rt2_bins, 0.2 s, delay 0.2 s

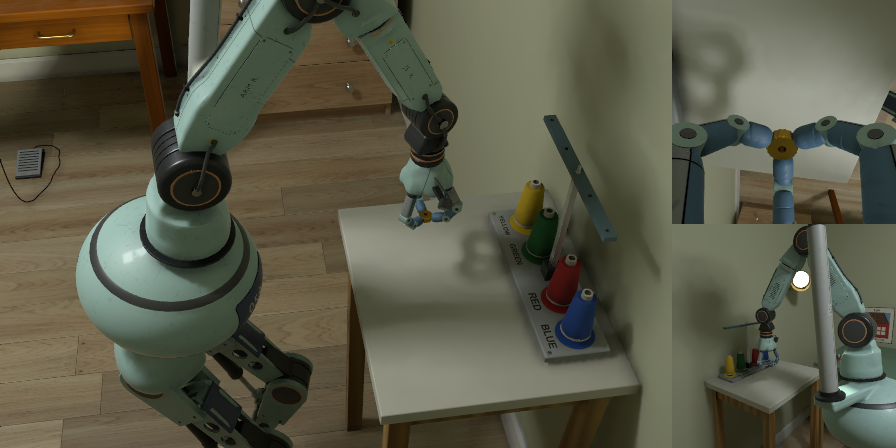R 343 171 98, 5 -1 -100, -100 4 -5, 20, tips 0 -20 131, 15 9 132, -15 8 132. Base. Camera 405 -953 1198, -14 69 -71, 98 20 0

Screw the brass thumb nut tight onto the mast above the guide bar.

0 137 127 165 129 125 131 246 128 128 128 128 128 128 128 128 128 128 128 128
